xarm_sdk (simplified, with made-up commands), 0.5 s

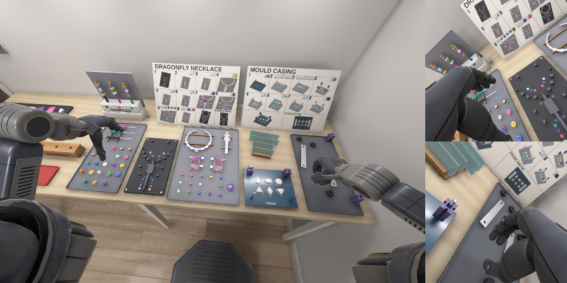R 415 -369 90, 1 -15 -99, 100 1 1, 31, tips 15 24 124, 23 70 126, 6 70 126, -10 41 66, -22 40 59. L 403 368 230, 0 0 -100, -100 0 0, 96, tips 15 12 123, 21 -106 124, 4 -106 125, -13 -107 122, -28 -104 102. Base. Camera 106 6 664, 60 5 -79, 9 -100 0
right.set_servo_cartesian([414.8, -369.3, 89.6, 179.7, 8.6, 90.7])
right.set_gripper_position(274)
right.move_thumb(14.6, 23.9, 124.4)
right.move_index(23.5, 69.9, 125.7)
right.move_middle(6.3, 69.9, 125.8)
right.move_ring(-9.6, 40.6, 66.1)
right.move_little(-21.7, 39.5, 59.5)
left.set_servo_cartesian([403.1, 367.9, 230.4, 179.9, 0.0, -90.0])
left.set_gripper_position(850)
left.move_thumb(15.1, 12.0, 123.1)
left.move_index(21.1, -105.7, 124.2)
left.move_middle(4.0, -106.2, 125.3)
left.move_ring(-12.5, -106.9, 121.5)
left.move_little(-28.1, -104.4, 102.2)
base.move(0.0, 0.0, 0.0)

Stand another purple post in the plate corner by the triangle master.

right.set_servo_cartesian([376.7, -487.2, 77.7, 179.8, 8.5, 89.7])
right.set_gripper_position(276)
right.move_thumb(14.7, 23.7, 124.5)
right.move_index(23.4, 69.8, 125.7)
right.move_middle(6.3, 69.8, 125.7)
right.move_ring(-9.6, 40.6, 66.5)
right.move_little(-21.6, 39.5, 59.5)
left.set_servo_cartesian([403.3, 368.0, 230.0, 179.8, -0.1, -90.0])
